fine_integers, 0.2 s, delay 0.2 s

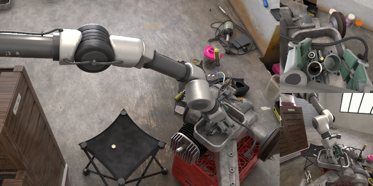R 356 -963 573, 16 -58 -80, -96 -26 0, 78. Camera -320 -636 1564, 63 1 -77, 0 -100 -1
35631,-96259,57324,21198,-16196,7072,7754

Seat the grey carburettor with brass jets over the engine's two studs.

35572,-96232,56709,21218,-16207,7023,6443
